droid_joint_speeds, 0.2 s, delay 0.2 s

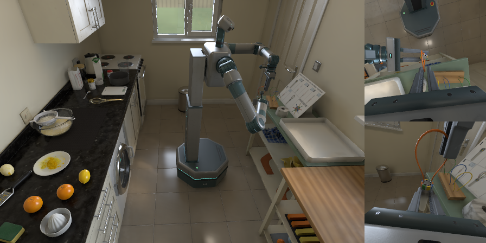R joints 25 50 -59 126 -123 27 -12, 469 -44 15, 32 84 -43, 93 -36 -1, 24. L joints 89 11 -88 107 -91 91 -91, 499 -51 142, 0 -1 -100, 12 99 -1, 12. Torso joints 795. Base. Camera -370 -1618 950, 7 81 -58, 100 -8 2

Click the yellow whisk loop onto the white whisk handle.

[0.00, 0.00, 0.00, 0.00, 0.00, 0.00, 0.00, 0.89, 0.16, 0.00, 0.13, -0.22, 0.19, 0.13, -0.20, 0.87, 0.000, 0.000, 0.000, 0.00]
